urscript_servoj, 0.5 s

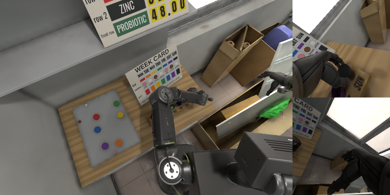R joints 158 81 -128 128 89 -81 45, 419 -315 372, 0 0 -100, 100 0 0, 81, tips 13 -10 103, 18 89 104, 3 90 105, -11 90 102, -24 88 86. L joints 91 5 -120 94 48 -66 108, 515 -51 66, 0 0 -100, -100 -2 0, 37, tips 13 -15 104, 21 -65 105, 5 -65 105, -8 -36 48, -19 -35 44. Torso joints 733. Base. Camera 122 282 1009, 39 0 -92, -6 -100 -3
servoj([2.7549, 1.4111, -2.2395, 2.2279, 1.5519, -1.4144, 0.7912]) # right
rq_move(0) # right
set_thumb([0.013, -0.010, 0.103]) # right
set_index([0.018, 0.089, 0.104]) # right
set_middle([0.003, 0.090, 0.105]) # right
set_ring([-0.011, 0.090, 0.102]) # right
set_little([-0.024, 0.088, 0.086]) # right
servoj([1.5965, 0.0927, -2.0858, 1.6357, 0.8459, -1.1606, 1.8920]) # left
rq_move(136) # left
set_thumb([0.013, -0.015, 0.104]) # left
set_index([0.021, -0.065, 0.105]) # left
set_middle([0.005, -0.065, 0.105]) # left
set_ring([-0.008, -0.036, 0.048]) # left
set_little([-0.019, -0.035, 0.044]) # left
set_torso([0.733])
set_base([0.000, 0.000, 0.0000])

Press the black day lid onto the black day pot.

servoj([2.7543, 1.4104, -2.2398, 2.2271, 1.5518, -1.4136, 0.7909]) # right
servoj([1.5619, 0.0839, -2.0987, 1.6072, 0.8161, -1.1472, 1.9000]) # left
rq_move(184) # left
set_thumb([0.018, -0.055, 0.087]) # left
set_index([0.018, -0.042, 0.099]) # left
set_middle([0.005, -0.045, 0.098]) # left
set_ring([-0.008, -0.036, 0.047]) # left
set_little([-0.018, -0.035, 0.043]) # left
set_base([0.000, 0.000, 0.0001])
